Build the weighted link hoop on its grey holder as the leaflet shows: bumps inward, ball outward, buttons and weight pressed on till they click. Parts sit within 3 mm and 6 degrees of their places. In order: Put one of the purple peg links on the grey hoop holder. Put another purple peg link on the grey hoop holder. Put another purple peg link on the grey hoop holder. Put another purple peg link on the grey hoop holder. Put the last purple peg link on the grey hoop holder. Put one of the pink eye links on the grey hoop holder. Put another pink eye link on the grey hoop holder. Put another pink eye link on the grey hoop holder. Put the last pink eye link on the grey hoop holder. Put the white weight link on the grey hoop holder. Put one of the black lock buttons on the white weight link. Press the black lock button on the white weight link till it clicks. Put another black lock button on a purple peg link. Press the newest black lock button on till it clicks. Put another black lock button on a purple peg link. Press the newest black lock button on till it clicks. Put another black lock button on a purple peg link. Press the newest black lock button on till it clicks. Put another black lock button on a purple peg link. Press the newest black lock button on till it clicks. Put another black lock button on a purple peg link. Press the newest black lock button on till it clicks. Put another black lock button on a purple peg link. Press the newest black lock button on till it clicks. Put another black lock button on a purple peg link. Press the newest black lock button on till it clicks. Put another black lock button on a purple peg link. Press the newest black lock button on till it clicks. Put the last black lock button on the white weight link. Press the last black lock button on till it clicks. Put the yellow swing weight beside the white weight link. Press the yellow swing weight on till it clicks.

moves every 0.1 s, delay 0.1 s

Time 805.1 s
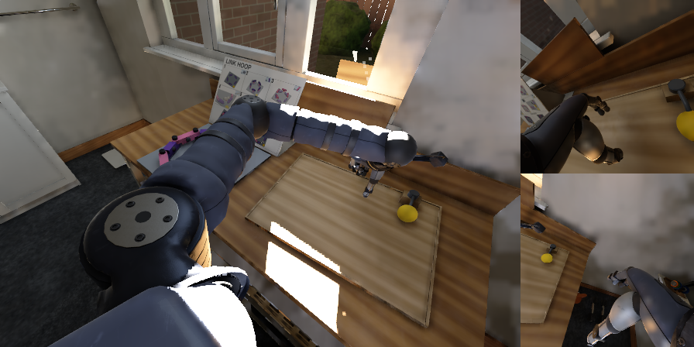C543 R607554272500600500583500555096t515488623i521606624m504606625r487607622l472604602e614527184 L584616360500600500488500401073t515497624i523410626m507409626r490460566l479461559e503560355 E556543

L554500463500480500500e571503461
L551501464500481500500e565505455
L538504471500486500500e547506461
L523507481501491499500e528505473
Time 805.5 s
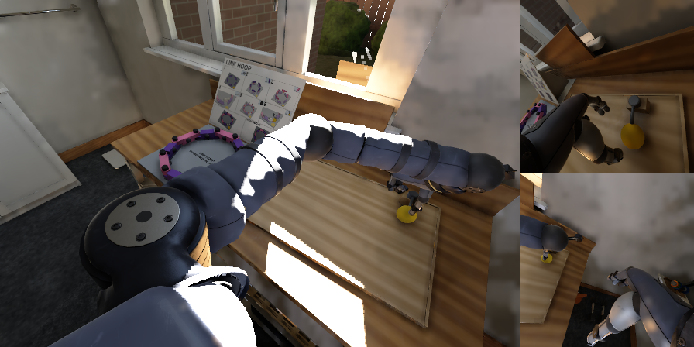C543 R607555272500600500583500555096t515488623i521606624m504606625r487607622l472604602e613527184 L604617346499600499514499401073t515497624i523410626m507409626r490460566l479461559e529562338 E556543

L510505492501495499500
hold
L500500500
hold
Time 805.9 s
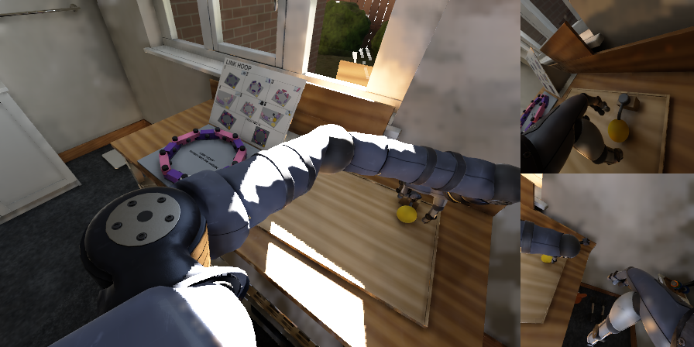C543 R607554272500600500583500555096t515488623i521606624m504606625r487607622l472604602e614527184 L607618344500600500519500402073t515497624i523410626m507409626r490460566l479461559e533563334 E556543

hold
hold
L499511501t500494501i500503500m500504500
L499521501i500504500m500505500
L500524501t500495500m500505500
